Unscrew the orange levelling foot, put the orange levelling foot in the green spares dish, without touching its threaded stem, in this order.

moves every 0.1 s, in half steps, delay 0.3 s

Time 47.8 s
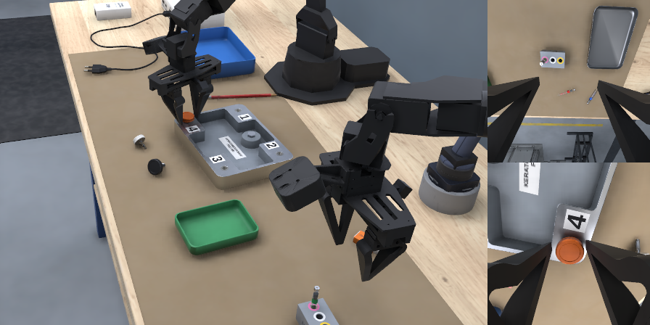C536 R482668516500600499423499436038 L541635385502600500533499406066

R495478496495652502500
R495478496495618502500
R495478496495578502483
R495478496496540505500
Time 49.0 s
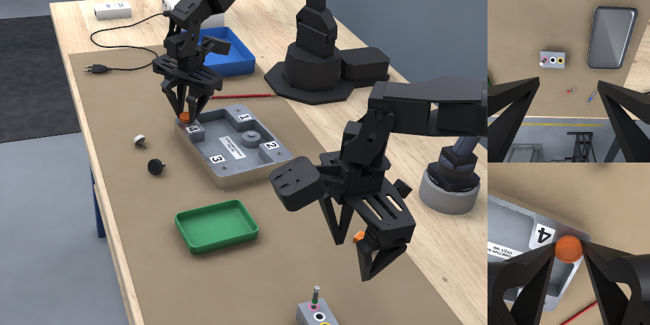C536 R482668516500600499418501557029 L541635385502600500533499406066

R498478495497340507500
R498478495497340507500
R498478495497340507500
R498478495497340507500
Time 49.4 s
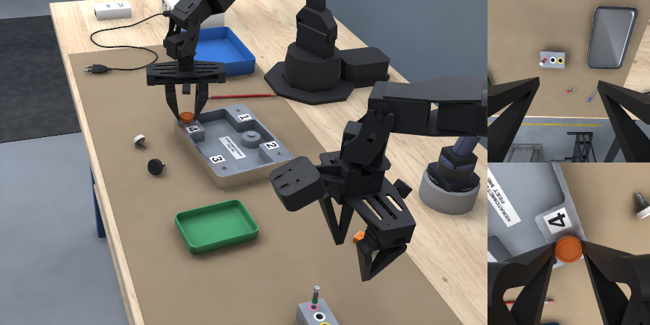C536 R481668516500600499405500470028 L541635385502600500533499406066

R500478496497342507500
R500478496498342508500
R499478497498340508500
R499478497499340506500
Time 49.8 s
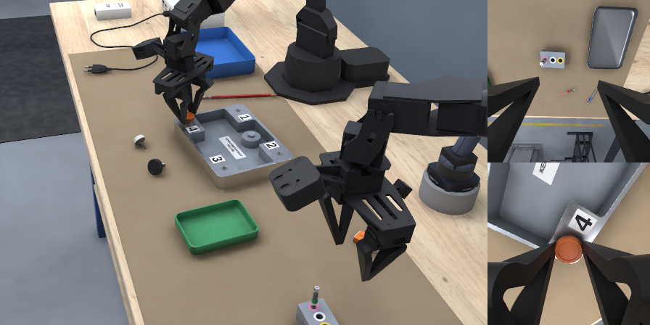C536 R481668516500600498464498407028 L541635385502600500533499406066

R499478497499340506500
R498478499499340506500
R498478499499340506500
R498478499499340506500
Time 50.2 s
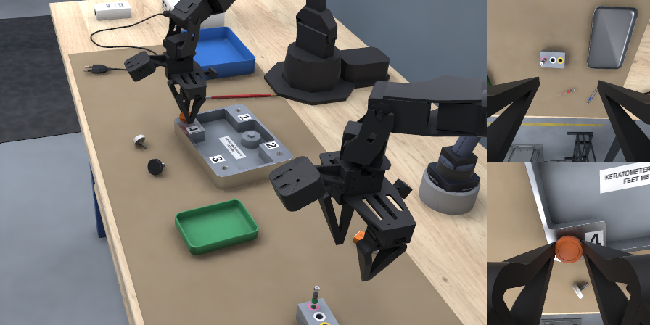C536 R481668515499600498551499414028 L541635385502600500533499406066

R498478499499342506500
R497478501499342506500
R497478501498340508500
R496478500498340508500
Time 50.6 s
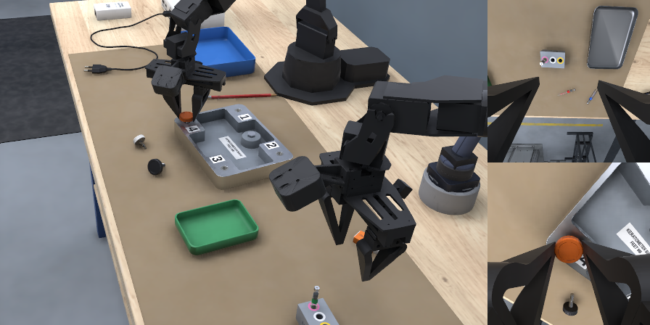C536 R481668515500600498599500486028 L541635385502600500533499406066

R496478500498342508500
R496478500498342508500
R494478499498342508500
R495478497498340508500
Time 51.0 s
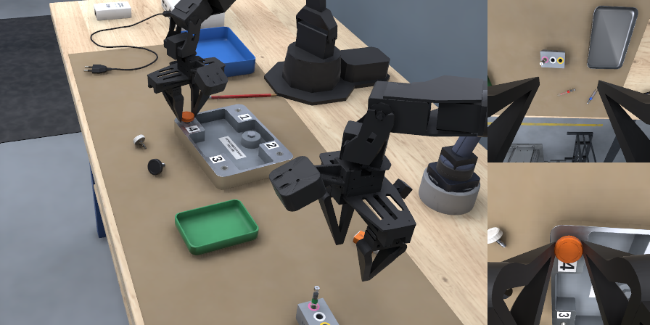C536 R482668515500600498572501569028 L541635385502600500533499406066

R495478497497348507500
R495478497497380507500
R495478497497422507510
R495478497495460506500
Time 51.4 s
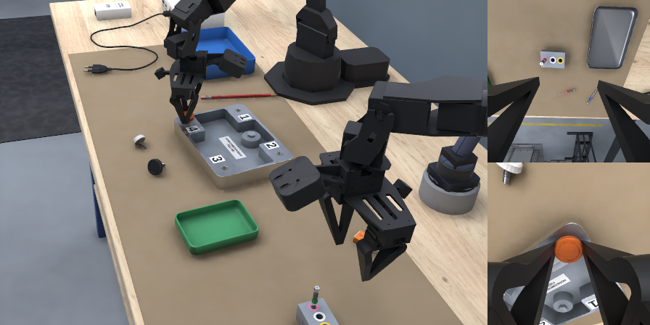C536 R482668516500600499492501600028 L541635385502600500533499406066

hold
R495478496496494505500
R495478496
hold
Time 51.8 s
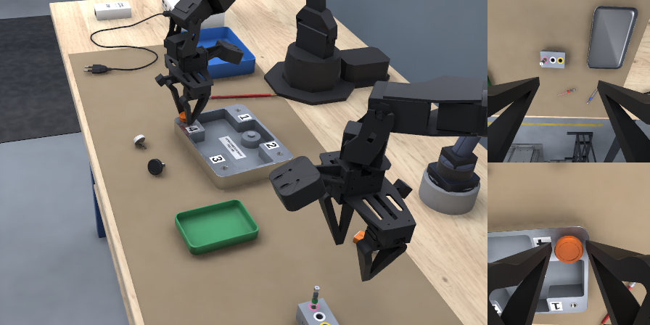C536 R482668516500600499449501586038 L541635385502600500533499406066

hold
R495478496496550505500
R495478496495600502500
R495478496495640502500
R495478496495654502500
R495476496495658502500
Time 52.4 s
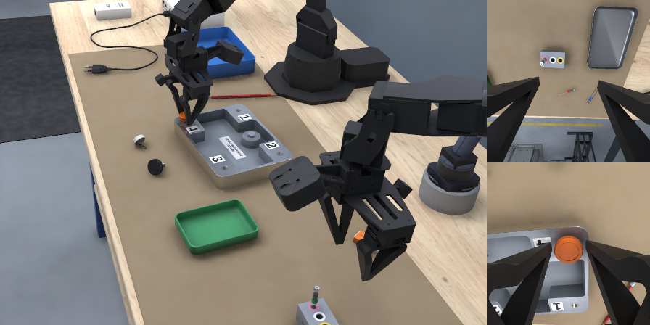C536 R482668516500600499459501591038 L541635385502600500533499406066

R495476496495658502500
R495476496493658501500
R495476496493658501500
R495476496493660501500
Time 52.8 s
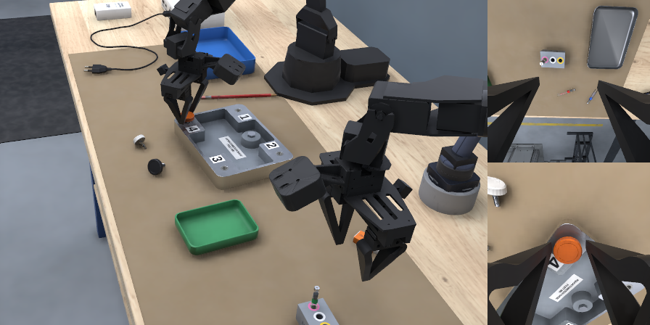C536 R482668516500600499542501591038 L541635385502600500533499406066

R495476496493660501500
R495476496493660501500
R495476496495660502500
R495476496495660502500
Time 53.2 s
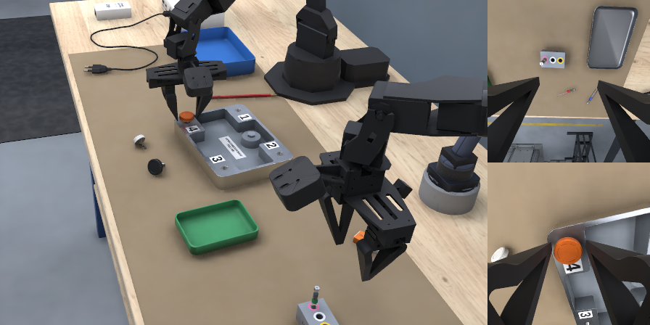C536 R482668516500600499597500525038 L541635385502600500533499406066

R495476496495660502500
R495476496493658501500
R495476496493658501500
R495476496493658501500
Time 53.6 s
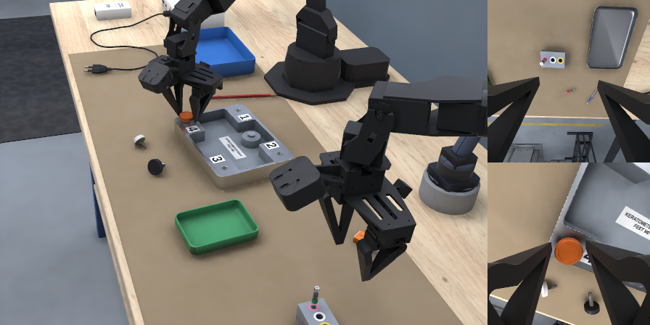C536 R482668516500600499579499439038 L541635385501600500533499406066

R495476496493660501500
R495476496493660501500
R495476497493660501500
R495476497493660501500
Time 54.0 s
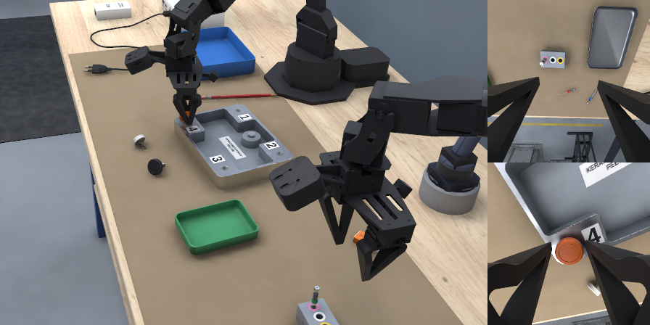C536 R482668516500600499514499401038 L541635385501600500533499406066

R495476497493660501500
R495476497495660502500
R495476497495660502500
R495476497495660502500
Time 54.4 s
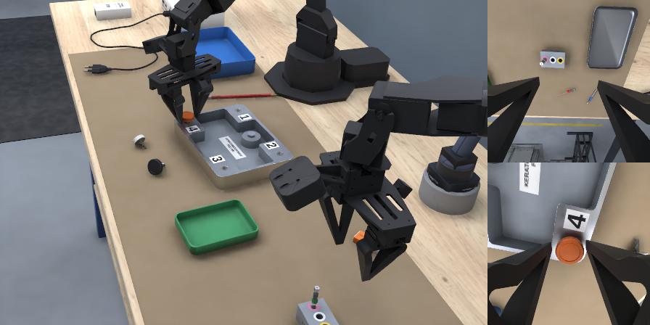C536 R482668516500600499423499436038 L541635385501600500533499406066

R495476496495652502500
R495476496495618502500
R495476496494578504483
R495476496494540504500
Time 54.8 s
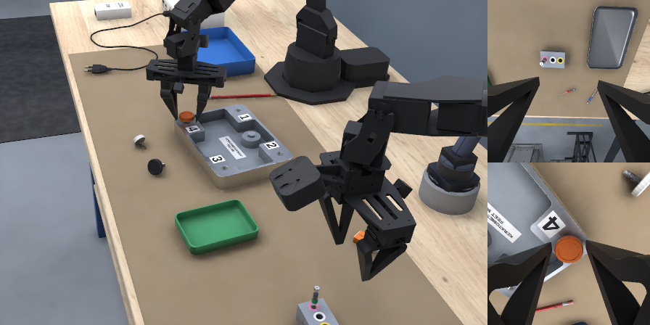C536 R482668516500600499402501520038 L541635385501600500533499406066

hold
hold
R495476496496496505500
R495476496495454506500
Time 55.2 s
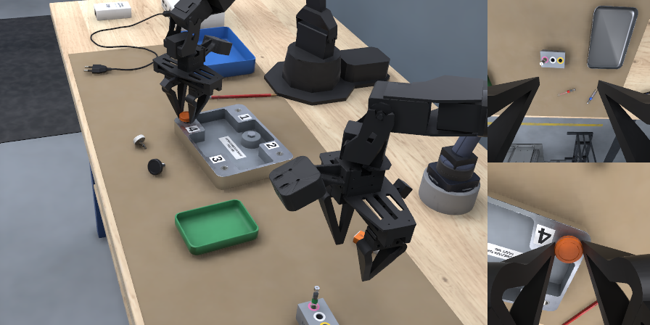C536 R482668516500600499420501560029 L541635385501600500533499406066

R495476496497404507490
R495476496496364509500
R495476496496346509500
R495476496496342509500
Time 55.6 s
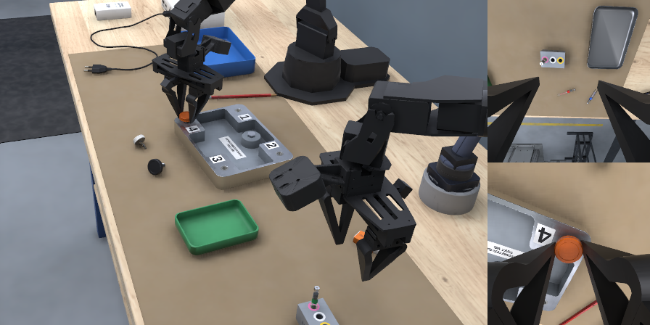C536 R482668516500600499418501557029 L541635385501600500533499406066

R495476496497340507500
R495476496497340507500
R496476494497340507500
R497476496498342508500
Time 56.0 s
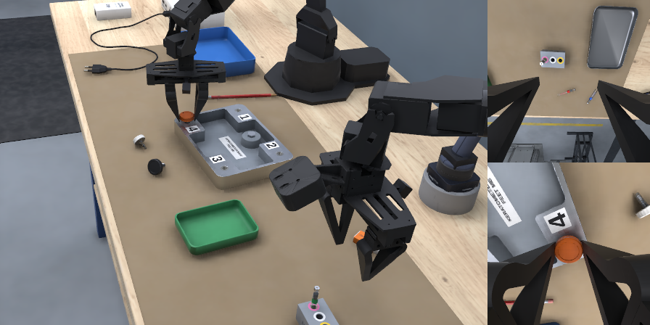C536 R481668516500600498405500470029 L541635385501600500533499406066

R497476496498342508500
R497476496498340508500
R497476496498340508500
R497476496498340508500
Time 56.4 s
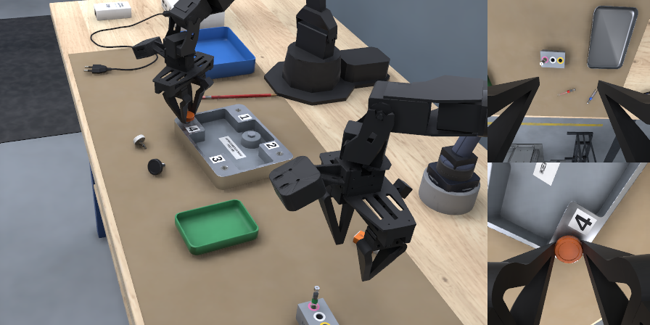C536 R481667516500600498464498407029 L541635385501600500533499406066

R499476497498340508500
R498476499498340508500
R498476499498340508500
R498476499498340508500
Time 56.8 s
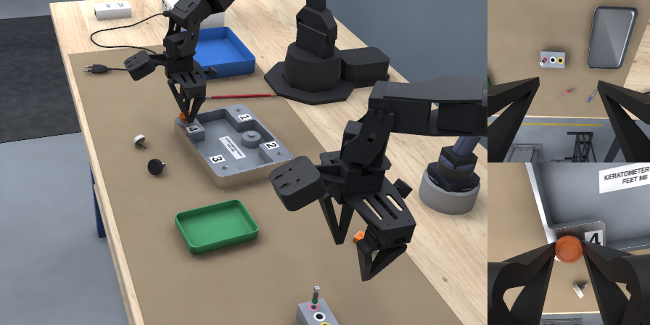C536 R481667516500600498550498414029 L541635385501600500533499406066

R496476498498340508500
R496476500498342508500
R496476500498342508500
R496476500498342508500
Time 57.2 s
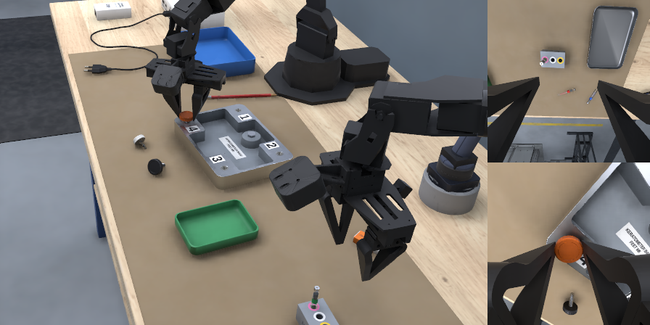C536 R481667515500600498599500486028 L541635385501600500533499406066

R496476500498340508500
R496476500497340510500
R494476499497340510500
R494476499497340510500
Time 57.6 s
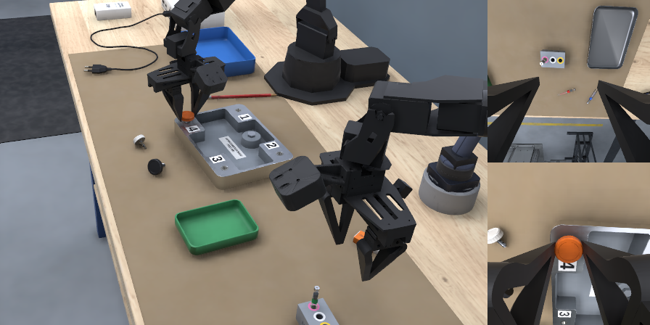C536 R482667515500600498573501569028 L541635385501600500533499406066

R494476499497348510500
R495476497496382509500
R495476497497422507510
R493476497495460506500
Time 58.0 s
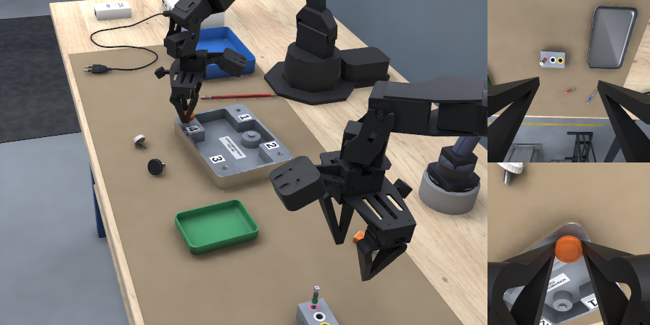C536 R482667516501600498502502600028 L541635385501600500533499406066

hold
hold
hold
hold
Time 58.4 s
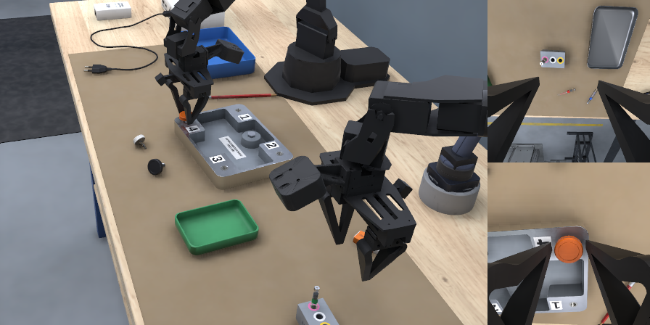C536 R482667516500600499449501586038 L541635385501600500533499406066

R495476496496548505500
R495476496495598502500
R495476496495640502500
R495476496495654502500
R495476496495660502500
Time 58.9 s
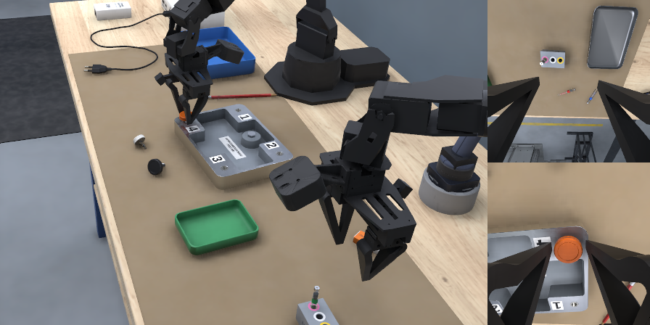C536 R482667516500600499459501591038 L541635385501600500533499406066

R495476496495660502500
R495476496493658501500
R496476494493658501500
R496476494493660501500
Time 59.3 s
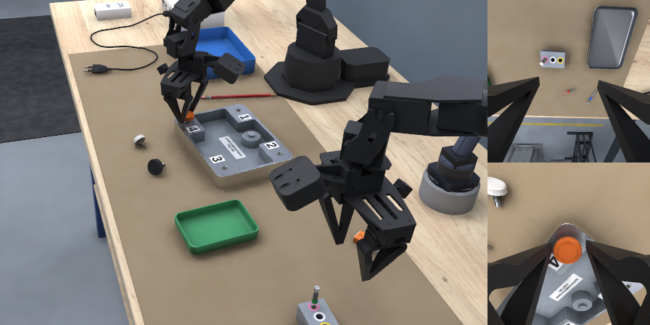C536 R482667516500600499542501591038 L541635385501600500533499406066

R495476496493660501500
R495476496495660502500
R495476496495658502500
R494476495495660502500
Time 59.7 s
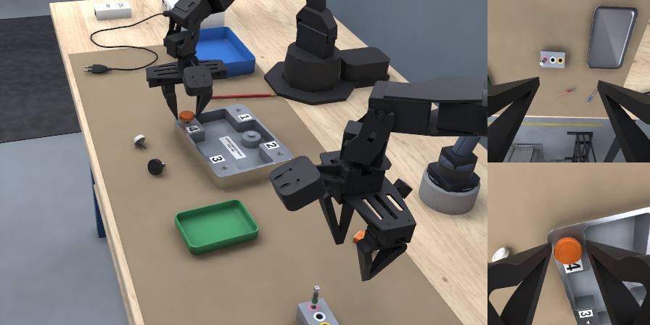C536 R482667516500600499597500524038 L541635385501600500533499406066

R494474495493658501500
R496474494493658501500
R496474494493658501500
R495474496493660501500
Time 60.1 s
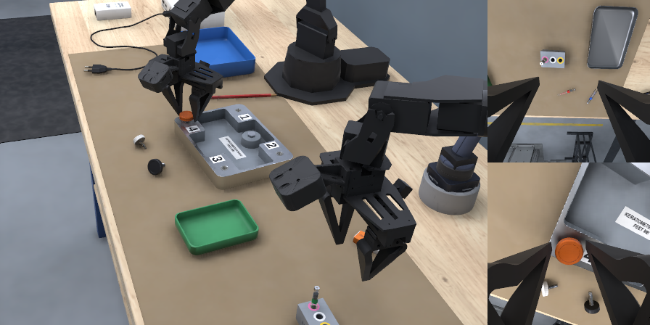C536 R482667516500600499586499448038 L541635385501600500533499406066

R494474495493660501500
R494474495493660501500
R494474495493660501500
R494474495495660502500
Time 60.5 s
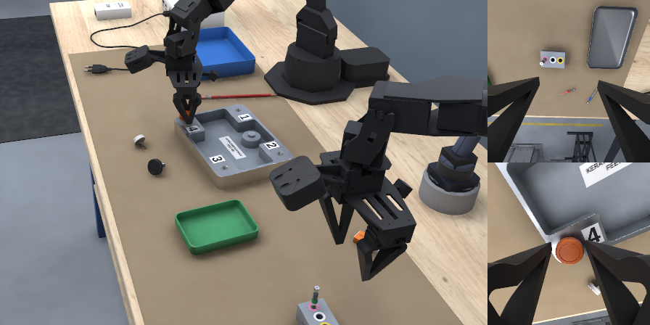C536 R482667516500600499502499400038 L541635385501600500533499406066

R494476495495660502500
R494474495495658502500
R494474495493658501500
R494474495493658501500
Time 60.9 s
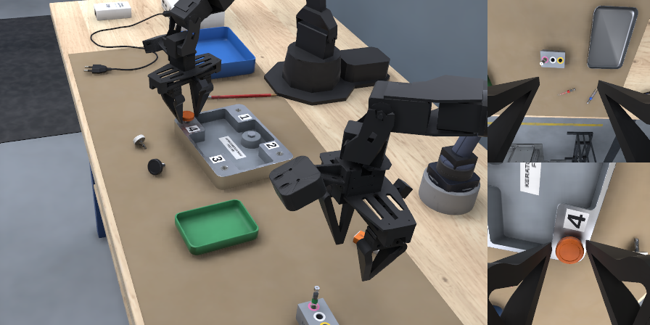C536 R482667516500600499423499436038 L541635385501600500533499406066

R494474495493652501500
R494474495495620502500
R494476495494580504483
R494476495496542505500
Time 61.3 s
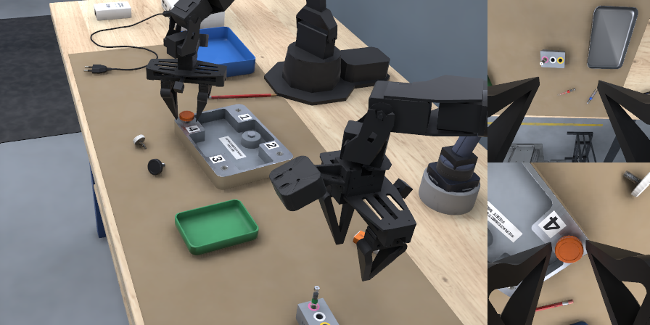C536 R482667516500600499402501520038 L541635385501600500533499406066

hold
hold
R494476495495494506500
R494474495495450506500
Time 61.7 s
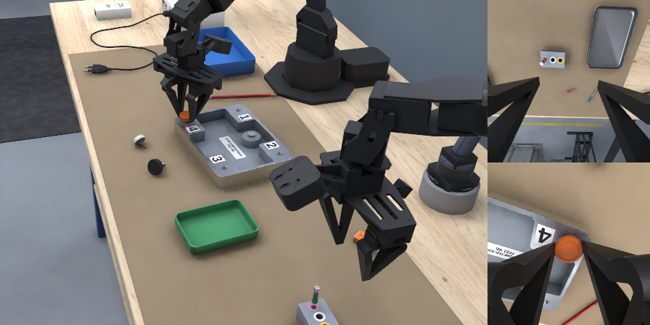C536 R482667516501600499420501560029 L541635385501600500533499406066

R494474495496402509490
R494474495496364509500
R494474495496348509500
R495474496496342509500
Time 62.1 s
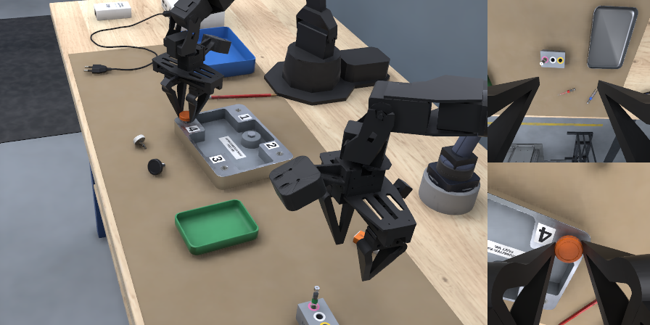C536 R482667516501600499418501557029 L541635385501600500533499406066

R496474494496342509500
R496474494496340509500
R496474494496340509500
R498474495497340510500
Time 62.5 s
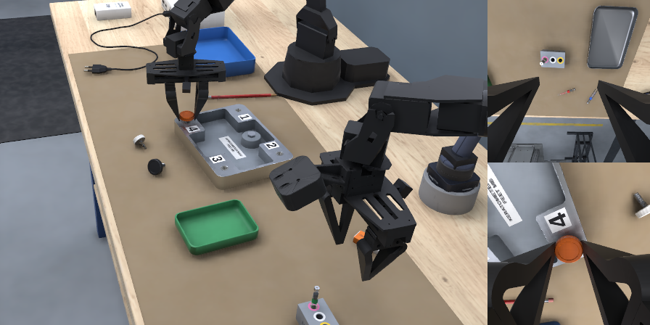C536 R481667516500600498405500470029 L541635385501600500533499406066

R497474496498342508500
R497474496498340508500
R497474496498340508500
R499474497498340508500
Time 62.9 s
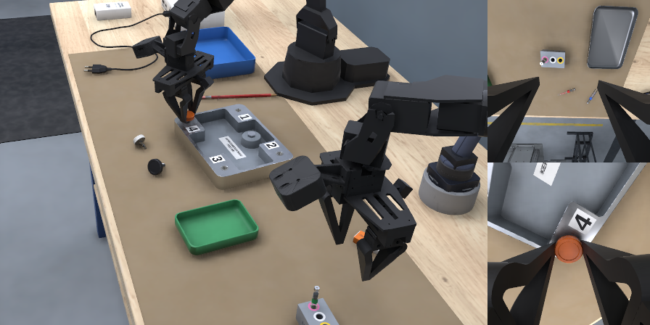C536 R481667516500600498464498407029 L541635385501600500533499406066

R499476497498340508500
R499474497498340508500
R498474499498340508500
R498474499498340508500
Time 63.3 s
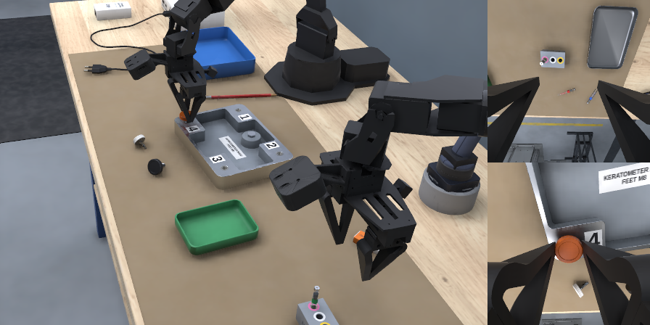C536 R481667516500600498541498409029 L541635385501600500533499406066

R496474498498340508500
R496474498498340508500
R496474498498342508500
R496474500498342508500
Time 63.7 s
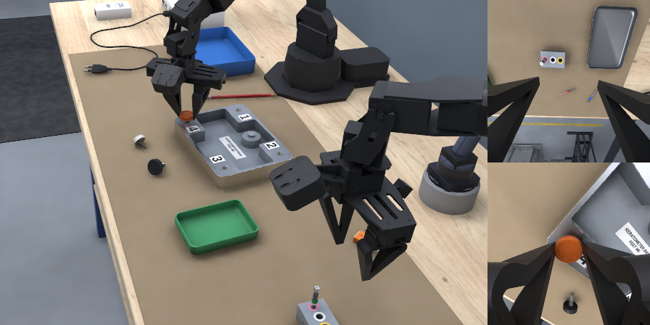C536 R481667515500600498599500486029 L541635385501600500533499406066

R496474500497342510500
R494474499497340510500
R495474497497340510500
R495474497497340510500
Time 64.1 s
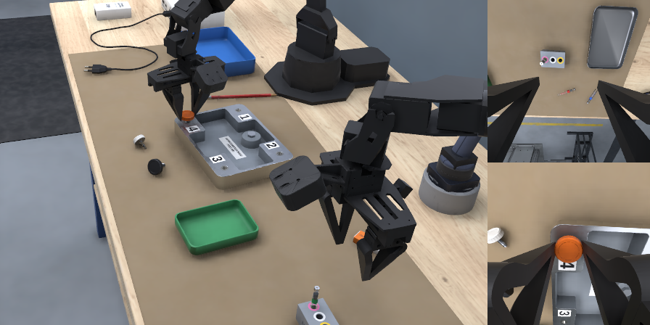C536 R482667515500600498573501569029 L541635385501600500533499406066

R495474497496348509500
R493474497496380509500
R493474497497422507510
R493474497495460506500
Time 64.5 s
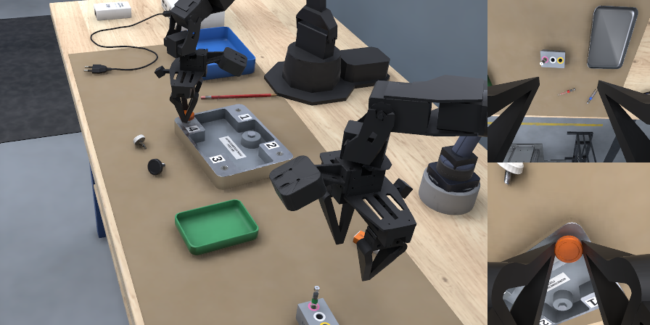C536 R482667516500600499503501600029 L541635385501600500533499406066

hold
hold
hold
hold
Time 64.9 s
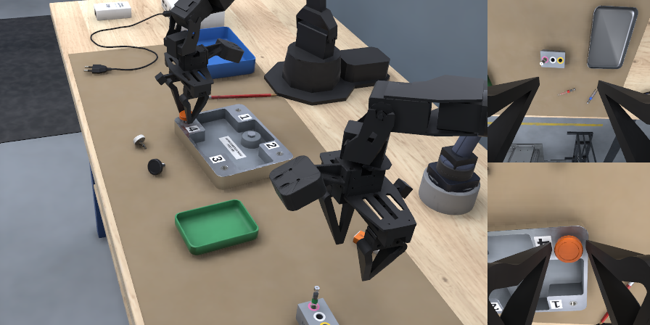C536 R482667516500600499449501586039 L541635385501600500533499406066

R494474495494550504500
R494474495494600504500
R494476495495642502500
R494476495495654502500
R494476495495658502500
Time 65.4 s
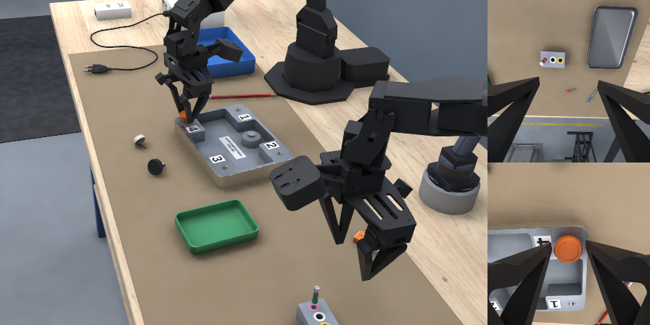C536 R482667516501600499452501588039 L541635385501600500533499406066

R494476495495658502500
R494476495493660501500
R495476493493658501500
R495476493493660501500
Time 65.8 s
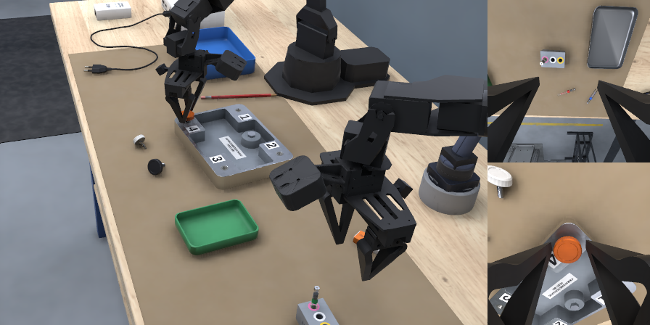C536 R482667516501600499531501595039 L541635385501600500533499406066

R495476493493660501500
R494476495493660501500
R494476495493658501500
R494476495495660502500
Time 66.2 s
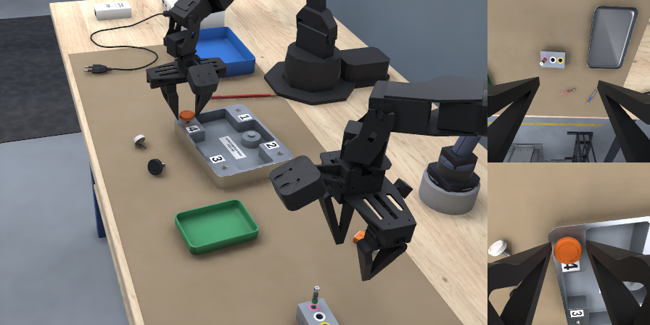C536 R482667516501600498594500535039 L541635385501600500533499406066

R494476495495660502500
R494476495495660502500
R494476495493658501500
R494476495493658501500
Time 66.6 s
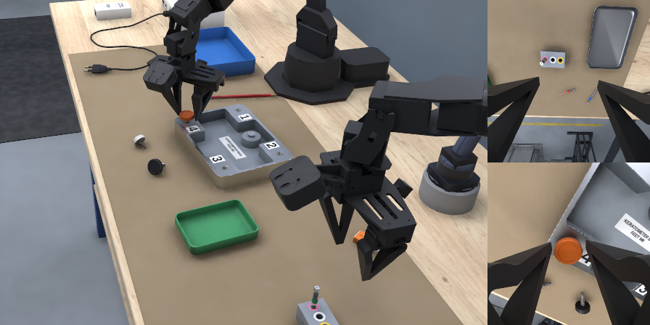C536 R482667516501600498586499449039 L541635385501600500533499406066

R494476495493658501500
R494476495493660501500
R494476495493660501500
R494476495493660501500
